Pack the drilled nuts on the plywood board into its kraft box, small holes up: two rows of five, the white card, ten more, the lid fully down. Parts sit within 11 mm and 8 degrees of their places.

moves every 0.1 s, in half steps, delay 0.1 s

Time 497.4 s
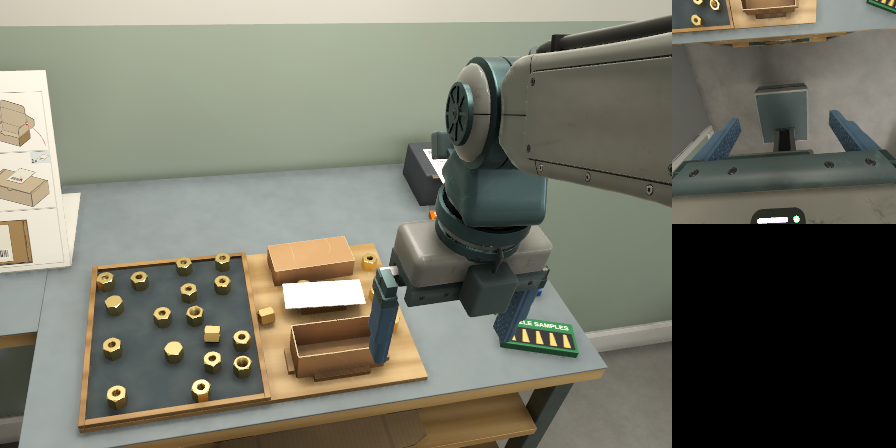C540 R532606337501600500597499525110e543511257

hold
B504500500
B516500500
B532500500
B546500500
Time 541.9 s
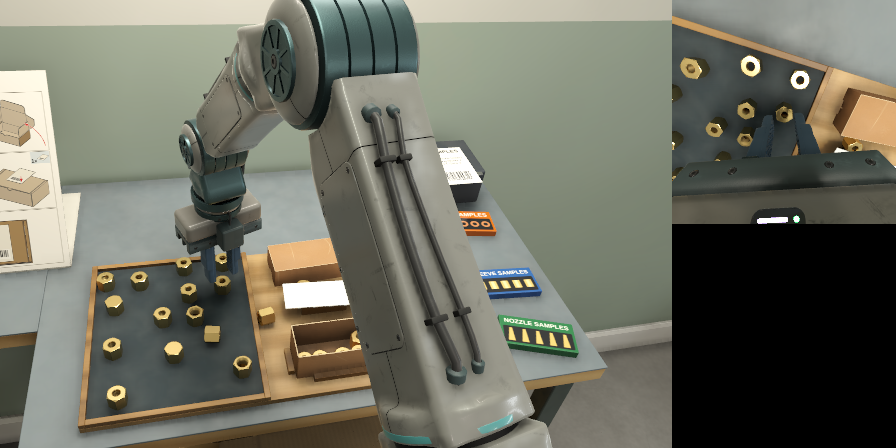C540 R471666413501600501582499557025e504548355

R501510502500500500506
R501520502
R500526500
R500522500
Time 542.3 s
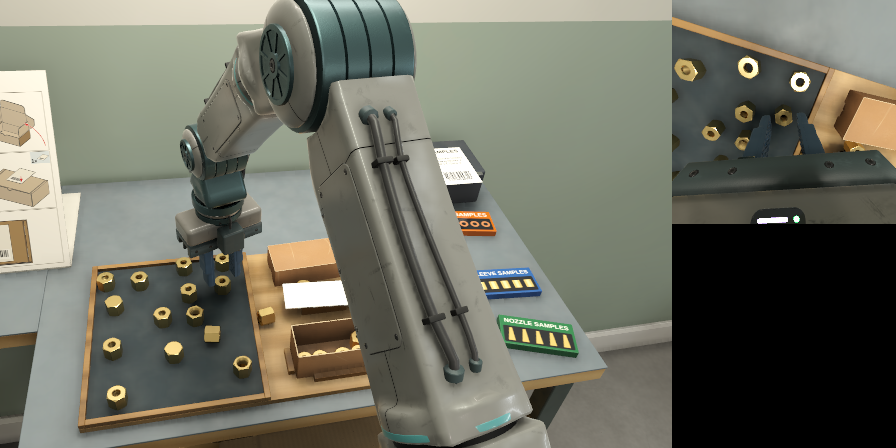C540 R471669413501600501582499557031e503550356

R500512500
hold
hold
R500500500500500500485
hold
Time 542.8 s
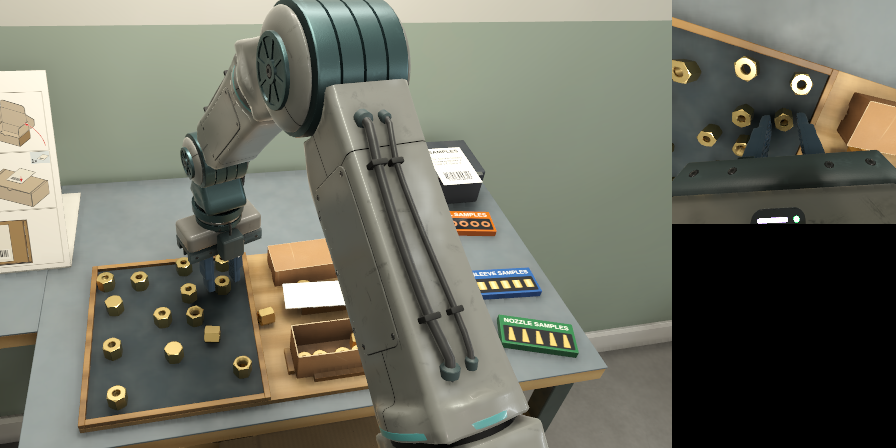C540 R471671413501600501582499557031e503551357

hold
R502500499500500500492
R501496498500500500491
R503474497
R511452495500502500500
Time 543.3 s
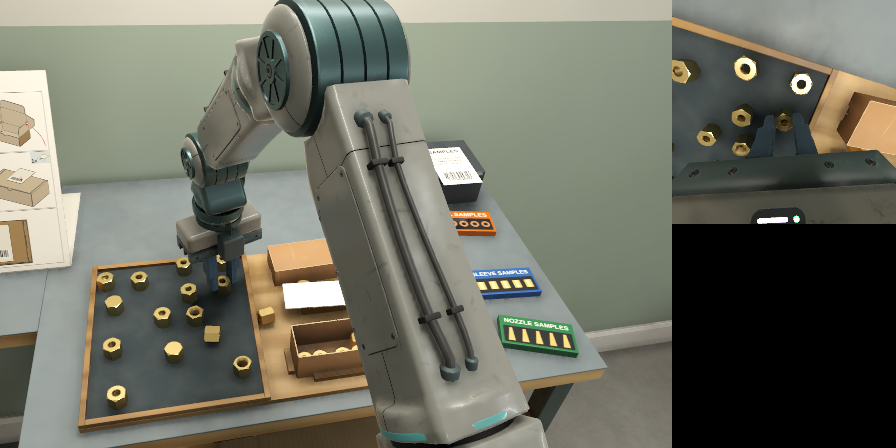C540 R471671413501600501582499557021e503551357

R542448479500510500500
R572460461498516501500
R594474451498520501500
R599484447500522500500
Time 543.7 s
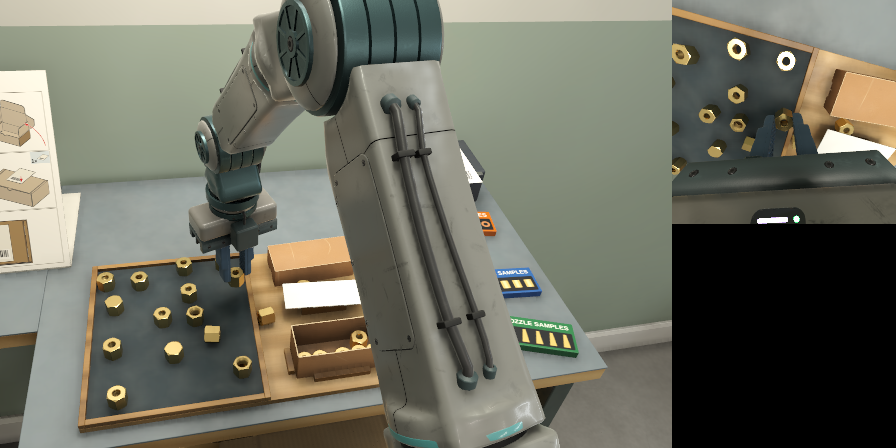C540 R479662409501600501586499551021e508542351

R600490444500524500500
R600490444500524500500
R599490447500524500500
R595490448498522499500
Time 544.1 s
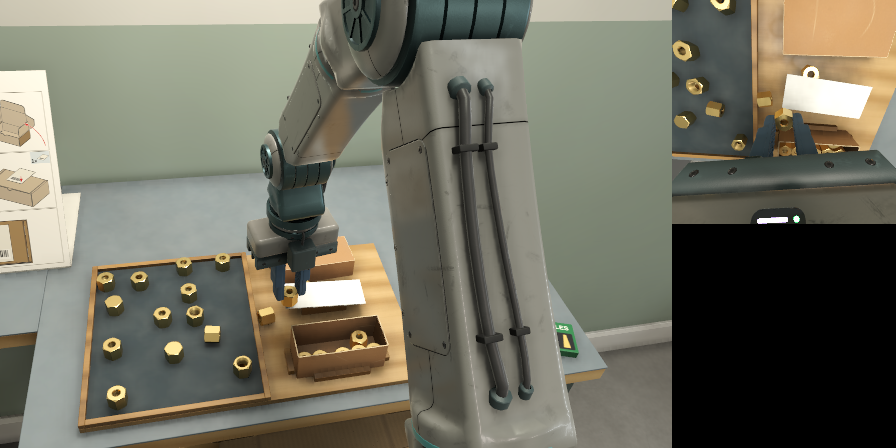C540 R500659397500600501593500536021e518532343

R577492458498518499500
R554494471500512500500
R529498485500506500500
hold
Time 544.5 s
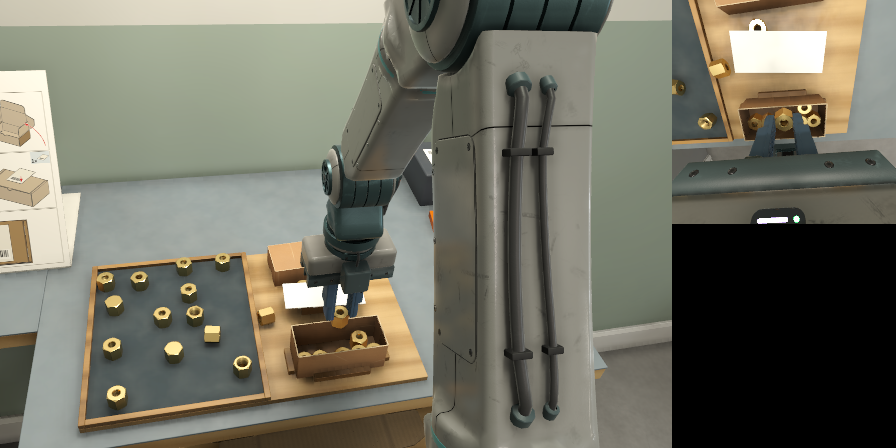C540 R516657388500600501597500524021e525526337

hold
hold
R499520502
R499540502
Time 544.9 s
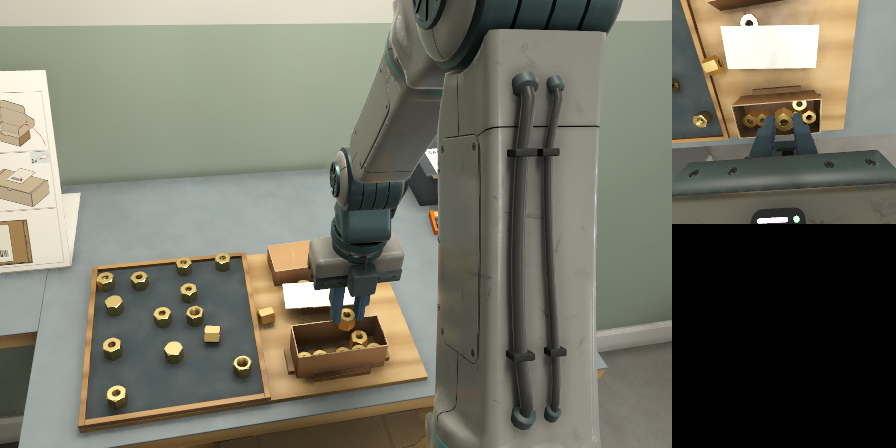C540 R517657387500600500597500523021e526526337

R499550504
R501544502500502500500
R507534502
R511524503
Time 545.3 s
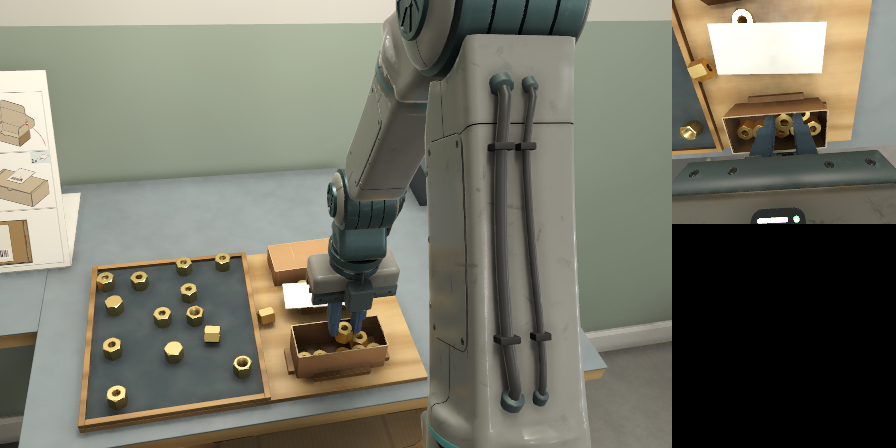C540 R517666388500600500597500523021e525531344

R518512505
R520502504
R516500504
hold
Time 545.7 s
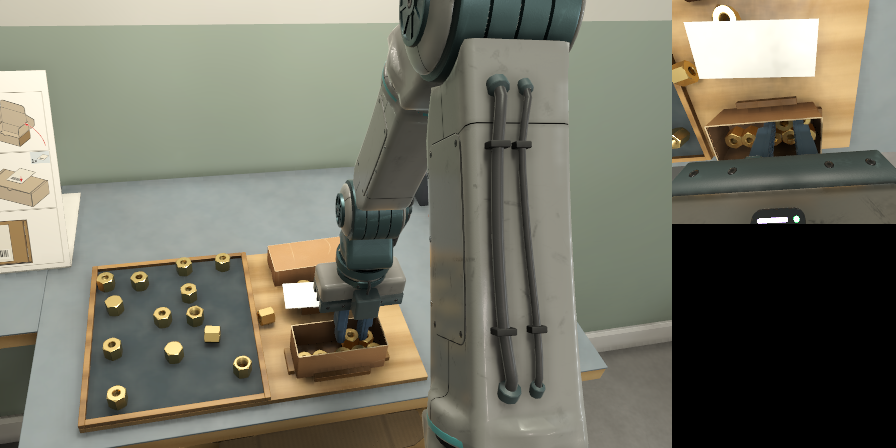C540 R521669389500600500597500522021e527533347

hold
hold
R500498500500500500510
hold
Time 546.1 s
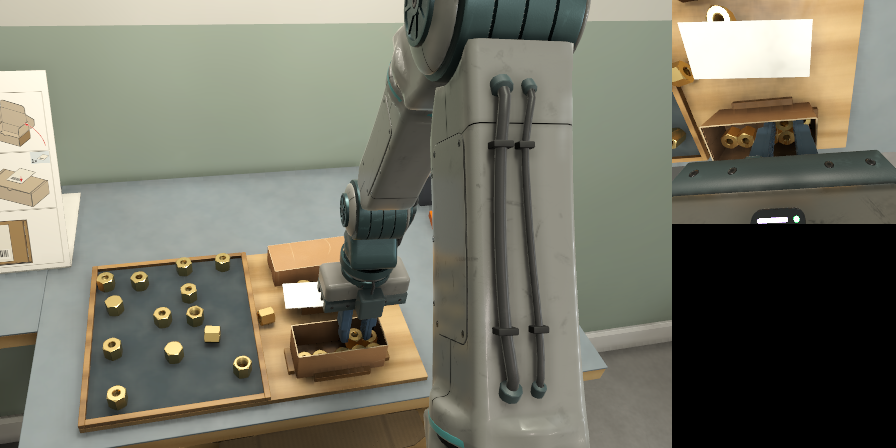C540 R521669389500600500597500522021e527533347

hold
hold
R500496500
R498474501
R490450501
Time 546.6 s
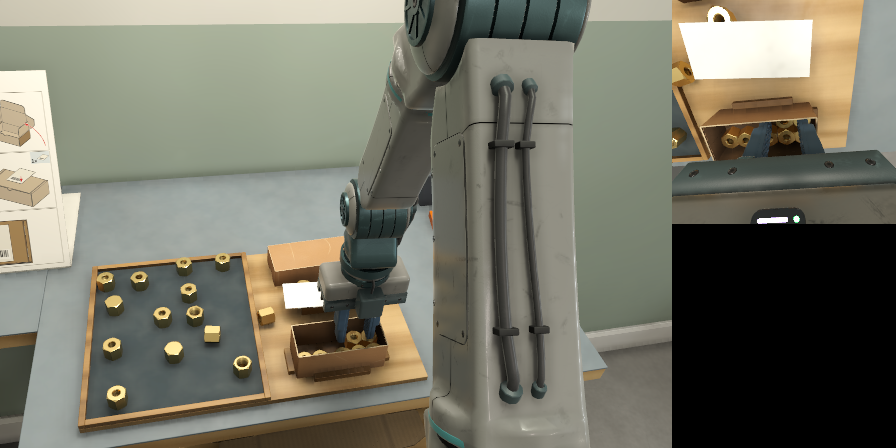C540 R521669389500600500597500522031e527532345

R459444510500498500500
R427456520500496500500
R400480530500494500500
R391500533
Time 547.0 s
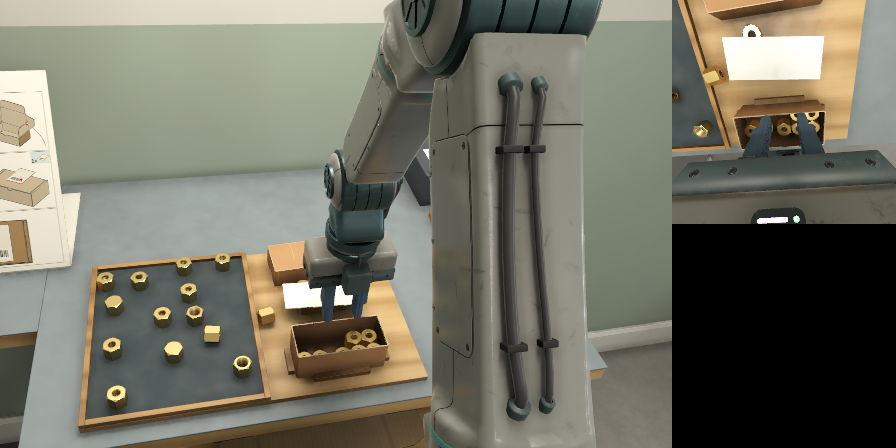C540 R513659391500600500597500524031e524529341

R389510534500496500500
R387512534500496500500
R387510534500494500500
R387510532e447540525
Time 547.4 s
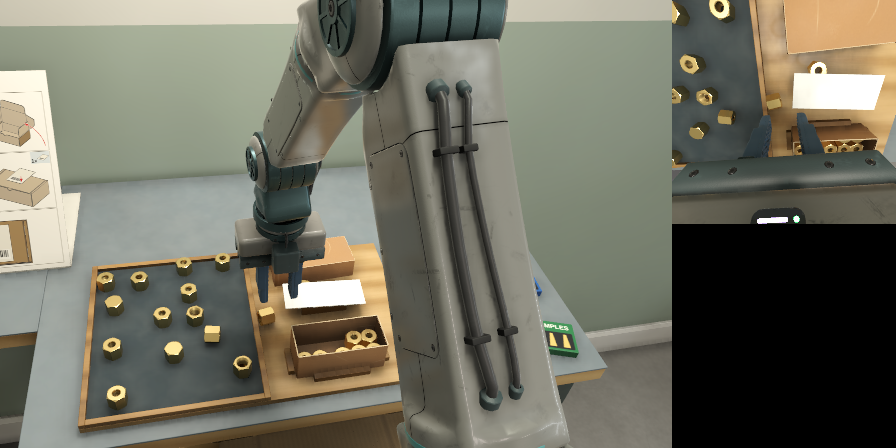C540 R487660399501600500596499527031e508537346

R388510532500496500500
R395512532500496500500
R415520524501496502500
R442524516502496501500
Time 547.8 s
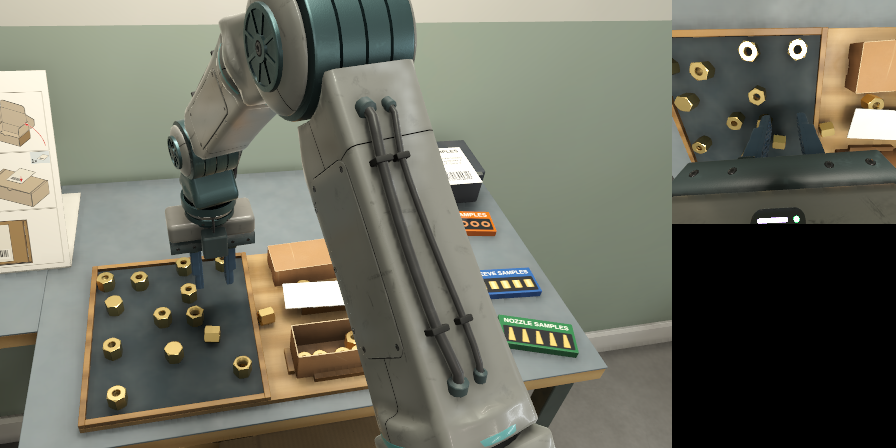C540 R467662406501600500595499530031e500544350

R473518508
hold
hold
hold
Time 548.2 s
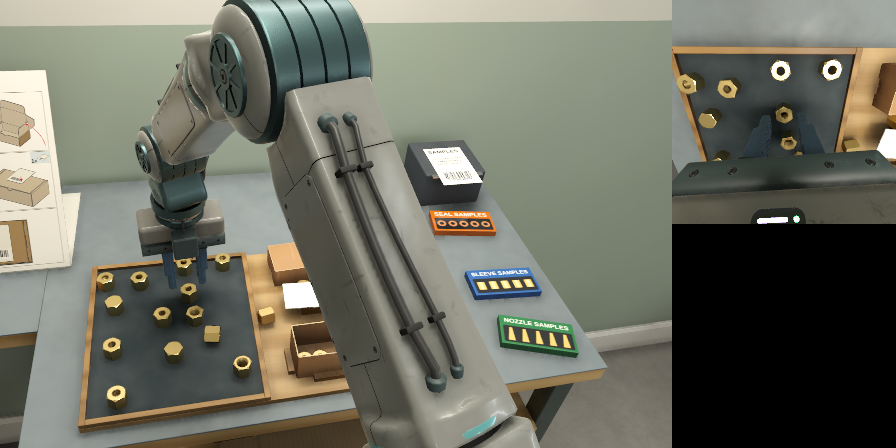C540 R459666408501600501595499532031e495549352

hold
R500510500
R500520500
R500526500
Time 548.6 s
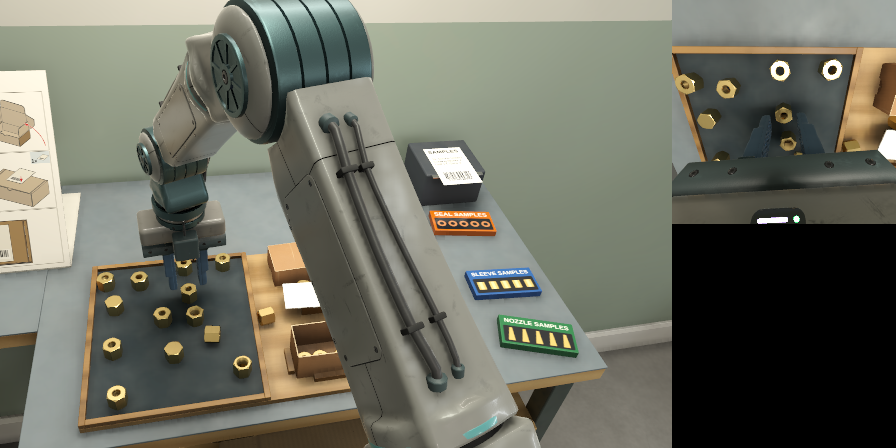C540 R459667408501600501595499531031e495549352

R498520501
R500512500
hold
hold
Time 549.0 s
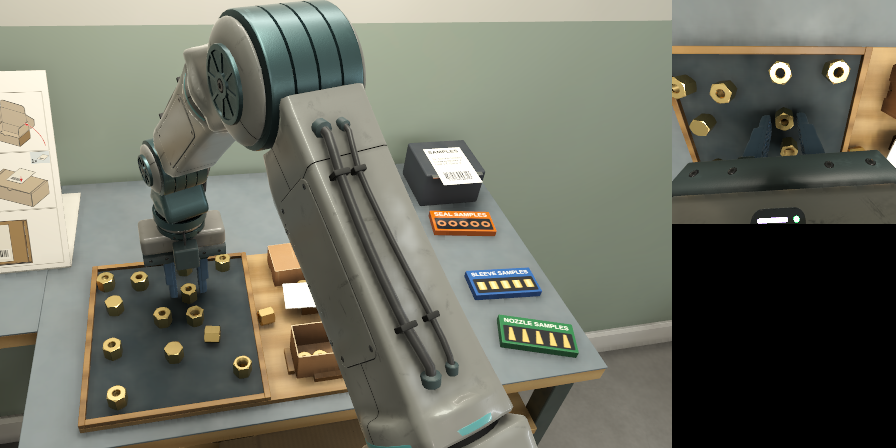C540 R459671408501600501595499531031e494552353

hold
R500500500500502500485
hold
hold
R500500500500498500492
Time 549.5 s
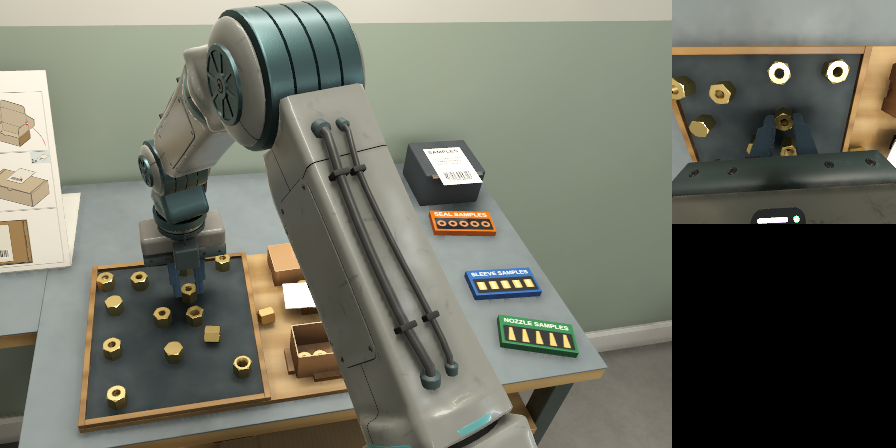C540 R459671408501600501595499531021e494552353

R502486499
R506462498500500500492
R526448488500502500500
R558452472498504501500
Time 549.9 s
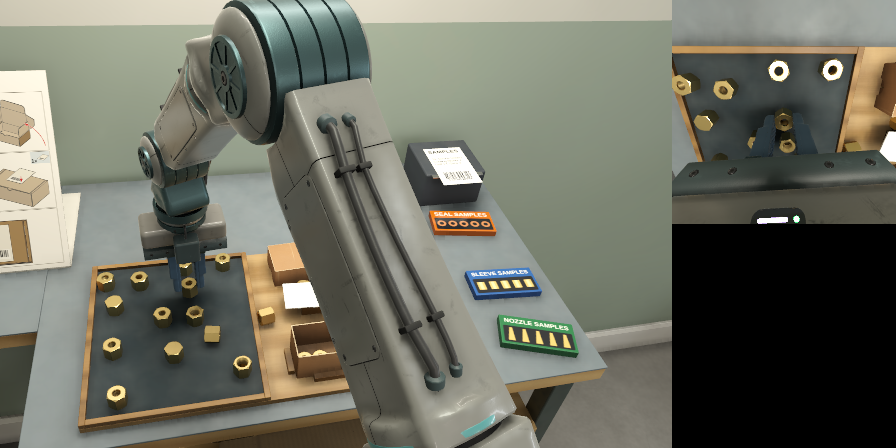C540 R461665407501600501595499531021e496547351

R586468459498506501500
R599480453
R602486450500504500500
R602488450500506500500
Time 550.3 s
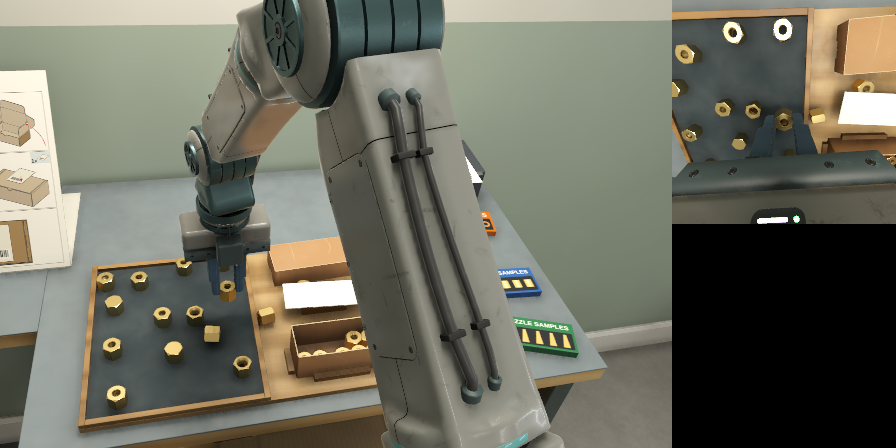C540 R480660398500600501596500528021e507535344

R603490452499506498500
R601490453499506498500
R590492458
R569492466500504500500
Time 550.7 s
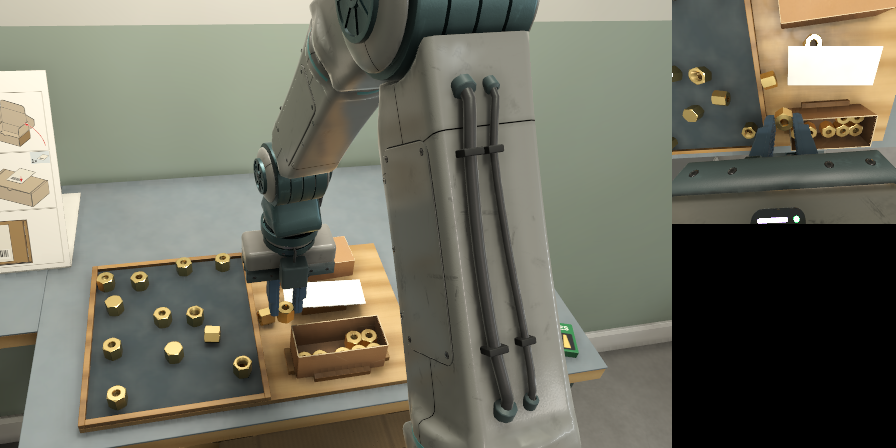C540 R499658389500600501597499524021e515529339

R542496479
R516498491
hold
hold
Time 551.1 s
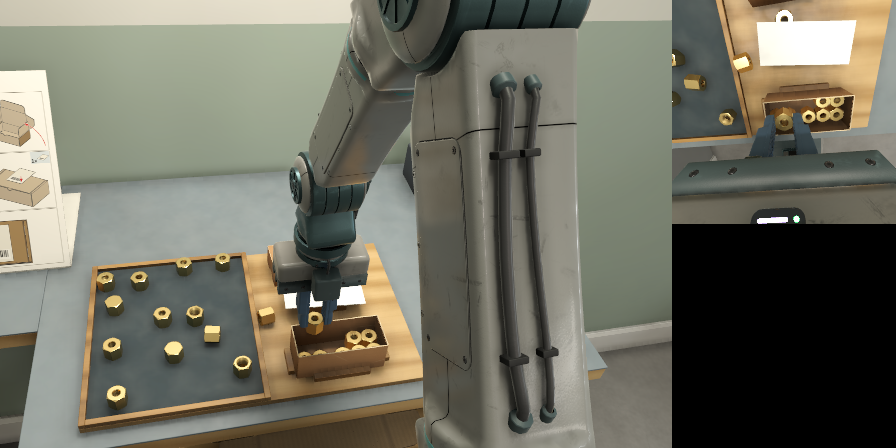C540 R506657385500600501597500523021e521526336

R501516502
R501534502
R499544504
R499540504
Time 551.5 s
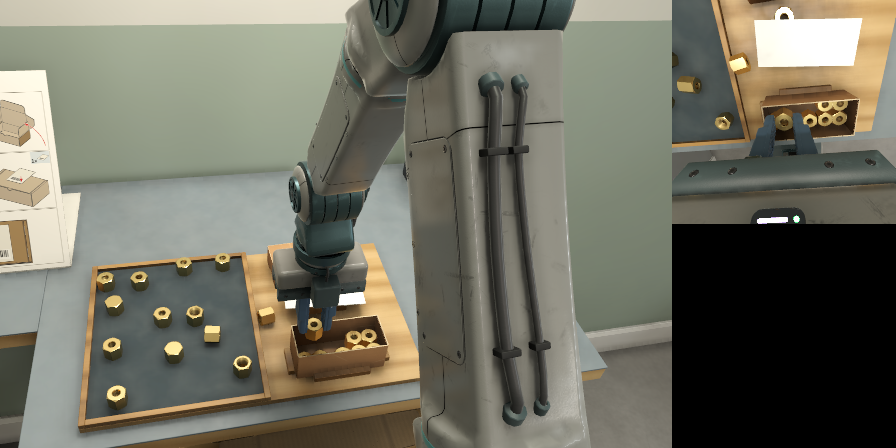C540 R506662385500600501597500523021e520528338

R501532502
R500526500
R500522500
R500518500
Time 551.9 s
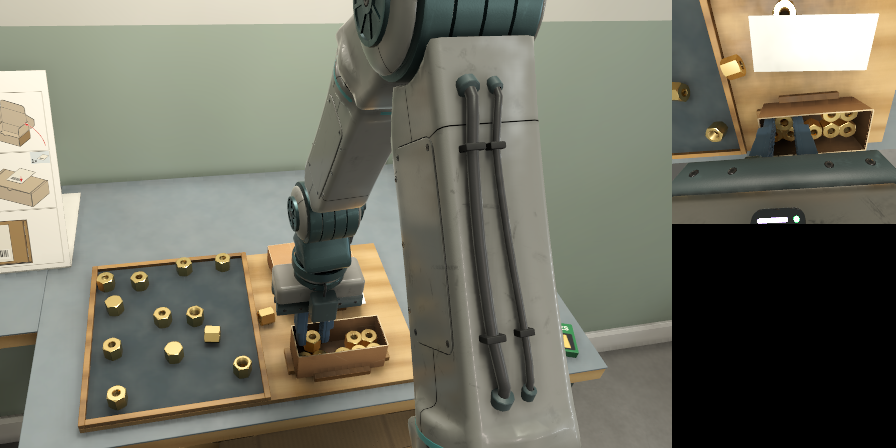C540 R506669385500600501597500523021e518533345

R500510500
R500504500
hold
hold
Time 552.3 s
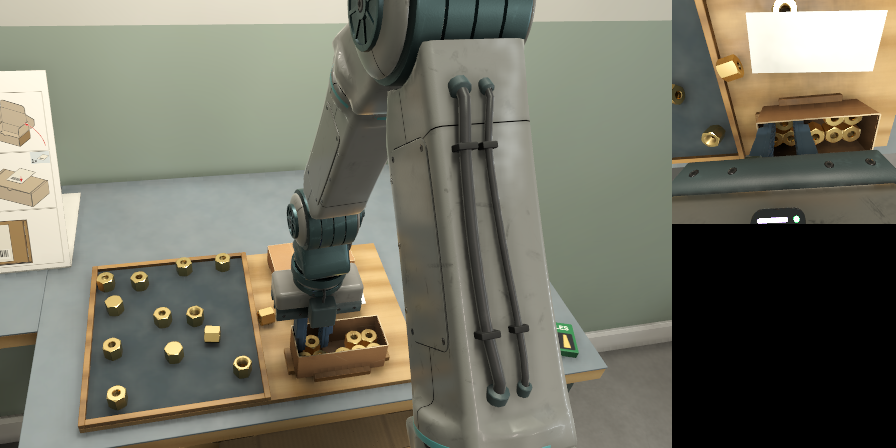C540 R506670386500600501597500523021e518533346

R500500500498500501510
R500500500498500501504
R502496499
R502474499
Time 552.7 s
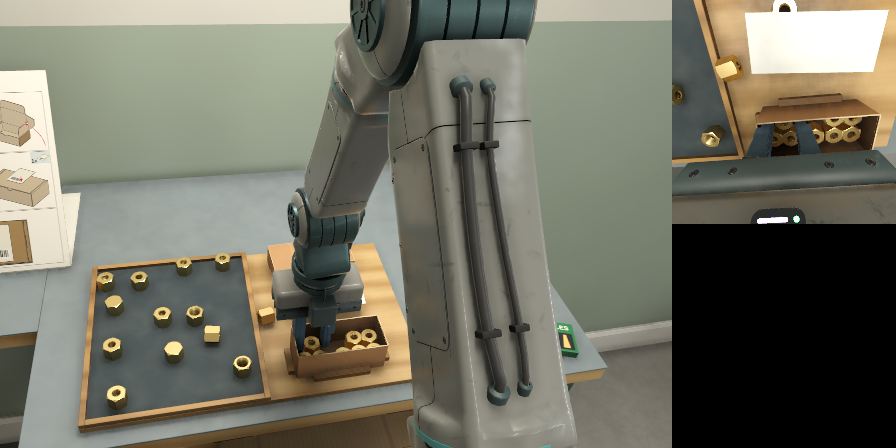C540 R506670386500600500597500523025e518533346

R501450502
R493434512502502499500
R481434527500504500500
R456462549500508500500
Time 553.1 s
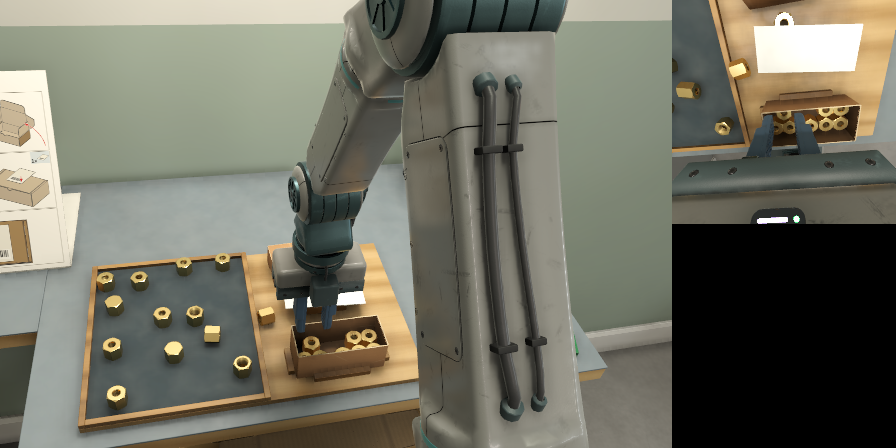C540 R505660387500600501598500522025e520529340

R437498569500510500500
R426520579499512498500
R424522580500512500500
R423522578500512500500
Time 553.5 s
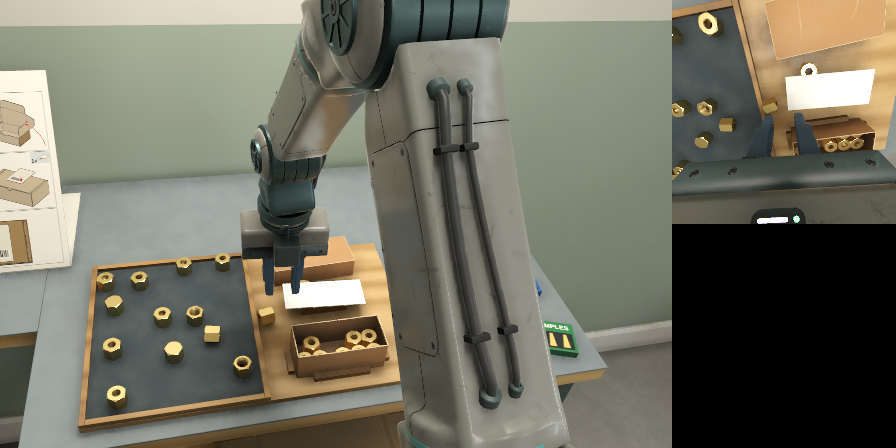C540 R492659402501600500599499515025e513533344

R426522579500512500500
R426524579501512502500
R430522573502512501500
R443516559502508499500
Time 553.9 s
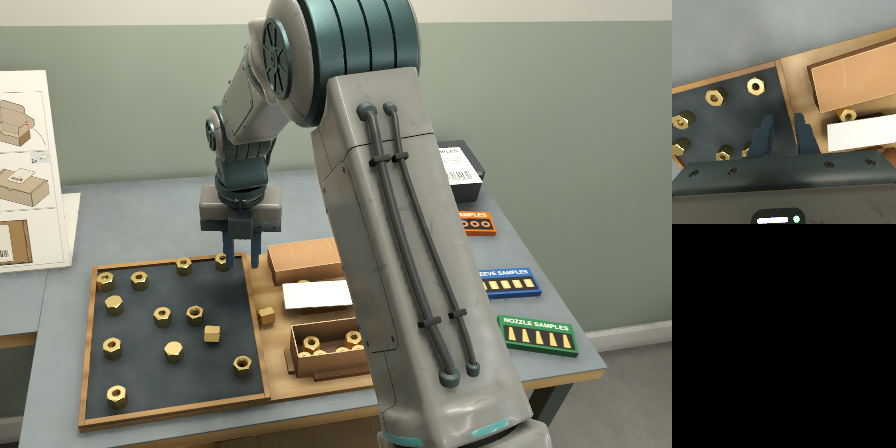C540 R477664418501600500600499506025e504547354

R458510542502506499500
R479506521
hold
R501500502501500502500
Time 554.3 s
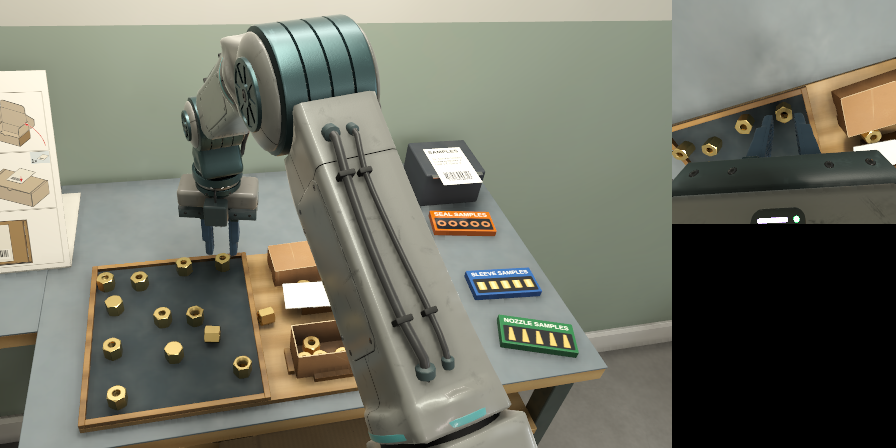C540 R470666425501600500600499502025e498556359

hold
R500502500500500500506
R499510498
R500520500
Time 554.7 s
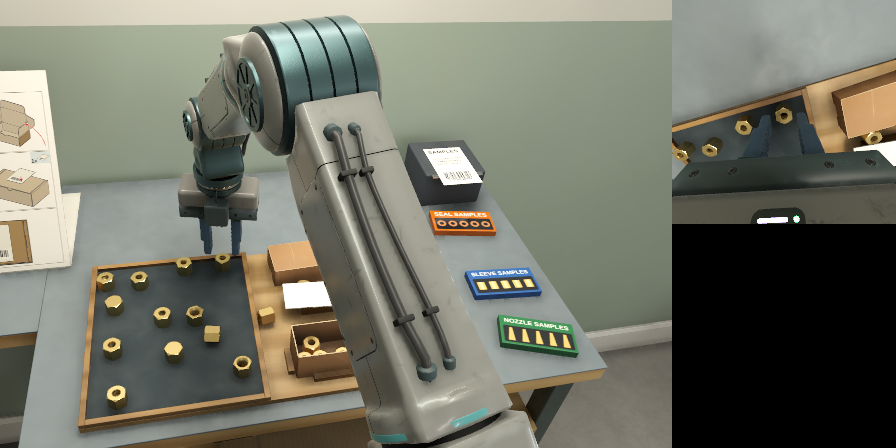C540 R470666425501600501600499502031e498556359

R500524500
R500520500
R500512500
hold
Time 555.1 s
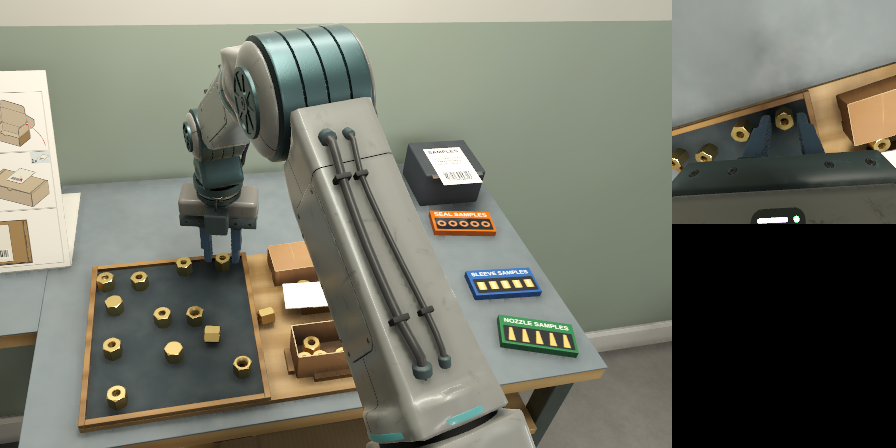C540 R470671425501600500600499502031e498559360

hold
hold
R500498500500500500485
hold
hold
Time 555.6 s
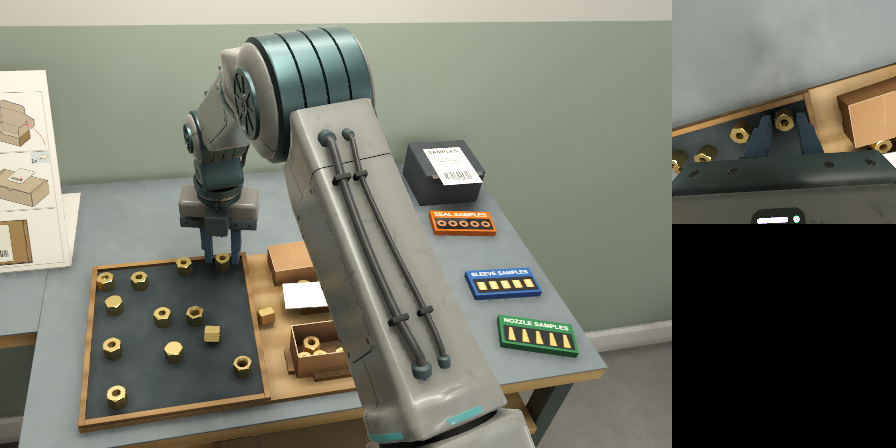C540 R470671426501600500600499502021e498559360

R500500500500500500491
R501488498
R503466497
R518452484500498500500
R541452464500494500500
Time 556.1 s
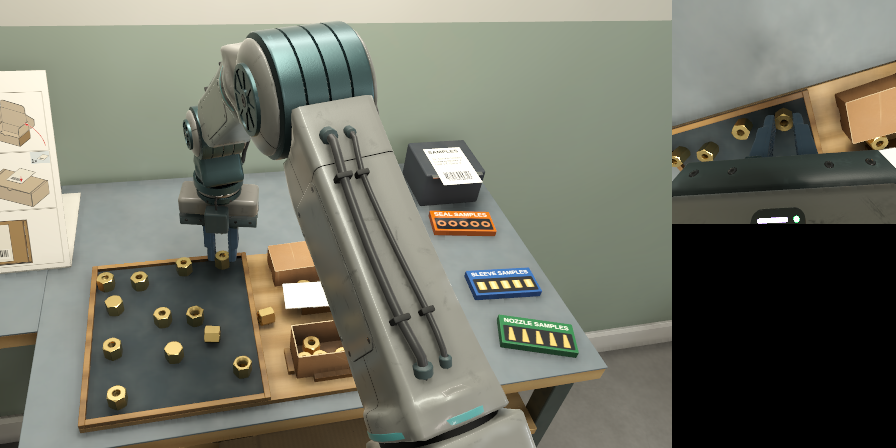C540 R470668425501600500600499502021e498557359

R563466445500492500500
R574478434500490500500
R577488429498488501500
R579490430498488501500
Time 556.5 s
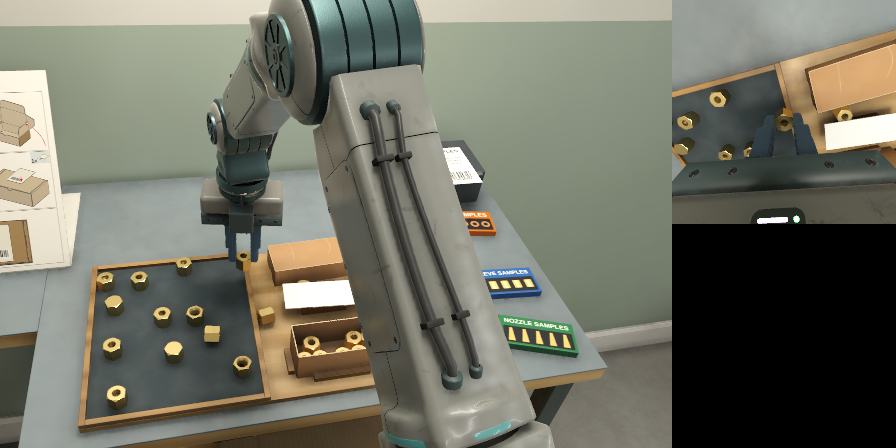C540 R483660413501600501600499508021e508541351

R579492430499490498500
R578492428499490498500
R577490429498490501500
R576490433498490501500
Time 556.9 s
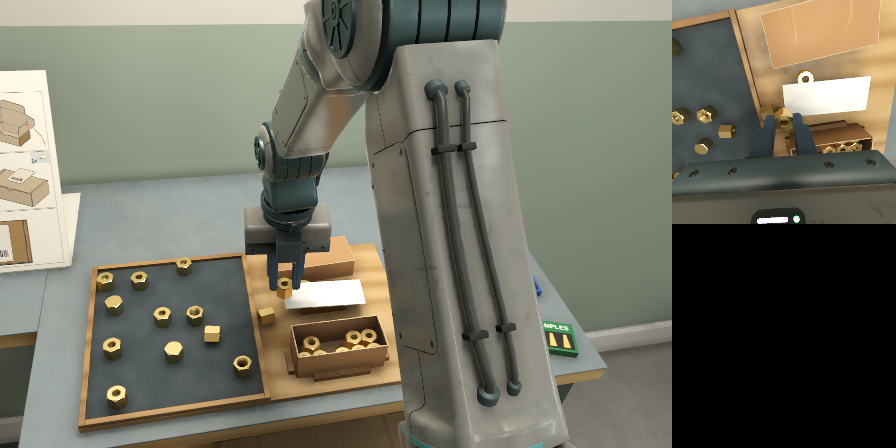C540 R499658398501600501599499516021e517531343

R566492442500490500500
R549494456
R531496472499496498500
hold
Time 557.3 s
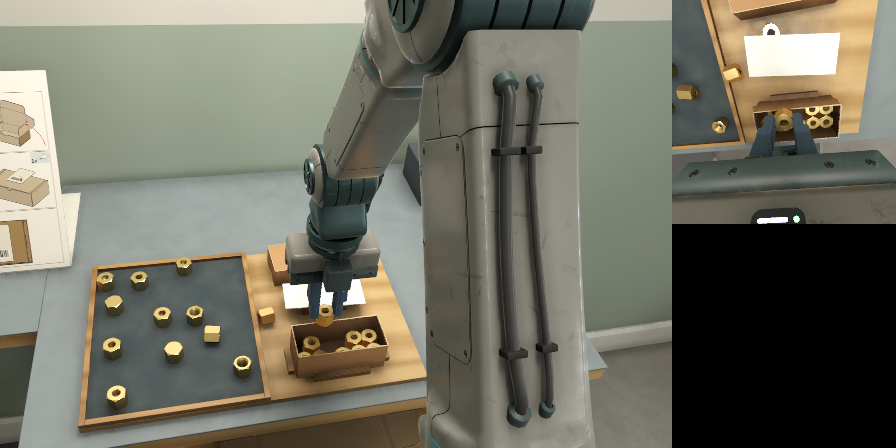C540 R511657387500600501598500522021e523526337

hold
hold
R500500500
R500504500
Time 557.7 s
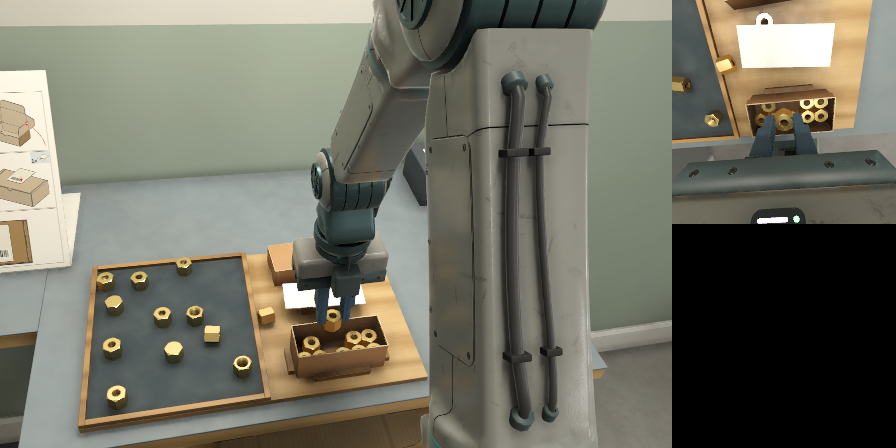C540 R512657386501600500597499523021e523526337

R501522502
R499540502
R499548502
R499544502
